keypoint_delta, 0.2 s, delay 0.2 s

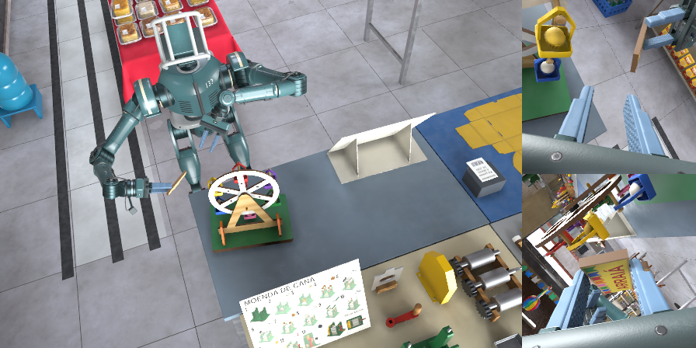R -482 1345 987, 93 31 19, -35 89 30, 43. L -332 1288 1133, -43 63 -65, -90 -26 35, 33. Base. Camera 1631, -7 79 61, 100 9 0

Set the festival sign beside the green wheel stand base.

R583482531489493547502483515 L500500500500500500500500500 B500500500
